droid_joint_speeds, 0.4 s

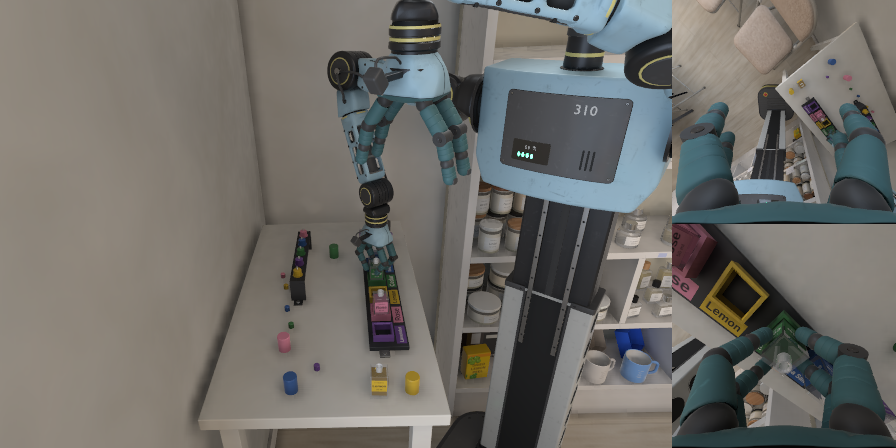R joints 16 104 -100 128 -164 26 -12, 95 -411 63, 0 0 -100, -8 -100 0, 22, tips 19 -19 130, 19 20 130, -19 20 130, -19 -20 130. L joints 126 -14 -103 41 -51 103 -34, 467 -91 542, 0 0 -100, 0 -100 0, 112, tips 19 66 131, 19 -66 131, -19 -66 131, -19 66 131. Torso joints 895. Base. Camera 953 201 741, -67 -59 -46, -64 77 -4

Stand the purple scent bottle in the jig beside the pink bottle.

[-0.02, 0.10, 0.03, 0.09, 0.03, -0.01, -0.04, 0.75, 0.001, -0.003, 0.002, 0.000, 0.003, 0.002, 0.000, 0.003, 0.000, 0.000, -0.003, 0.002, 0.00, 0.00, 0.00, 0.01, 0.00, 0.00, 0.00, 0.00, 0.000, 0.000, 0.000, 0.000, 0.000, 0.000, 0.000, 0.000, 0.000, 0.000, 0.000, 0.000, 0.000, 0.000, 0.000, 0.000]
